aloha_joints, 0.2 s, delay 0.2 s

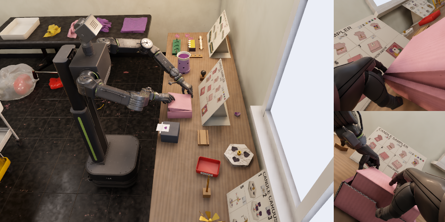R joints 83 19 -123 107 1 -70 128, 528 14 85, 40 23 -89, 91 4 42, 41, tips 13 3 104, 12 76 105, 5 37 66, -8 34 56, -18 33 50. L joints 75 31 -112 65 -21 3 119, 661 112 44, 20 -29 -93, -80 50 -33, 38, tips 13 -5 104, 13 -73 105, 6 -37 62, -8 -33 55, -18 -33 50. Torso joints 742. Base. Camera 642 -1323 1316, -7 71 -70, 100 6 -4
[1.317, 0.536, -1.959, 1.128, -0.375, 0.053, 2.085, 0.47, 0.013, -0.005, 0.104, 0.013, -0.073, 0.105, 0.006, -0.037, 0.062, -0.008, -0.033, 0.055, -0.018, -0.033, 0.050, 1.449, 0.333, -2.155, 1.868, 0.013, -1.222, 2.237, 0.50, 0.013, 0.003, 0.104, 0.012, 0.076, 0.105, 0.005, 0.037, 0.066, -0.008, 0.034, 0.056, -0.018, 0.033, 0.050, 0.742, 0.000, 0.000, 0.000]

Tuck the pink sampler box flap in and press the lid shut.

[1.313, 0.532, -1.956, 1.119, -0.375, 0.058, 2.084, 0.47, 0.013, -0.005, 0.104, 0.013, -0.074, 0.105, 0.005, -0.037, 0.063, -0.008, -0.033, 0.055, -0.018, -0.033, 0.050, 1.514, 0.334, -2.132, 1.833, 0.326, -1.045, 2.135, 0.50, 0.013, 0.003, 0.104, 0.012, 0.075, 0.105, 0.005, 0.036, 0.063, -0.008, 0.034, 0.056, -0.018, 0.033, 0.050, 0.742, 0.000, 0.000, 0.000]
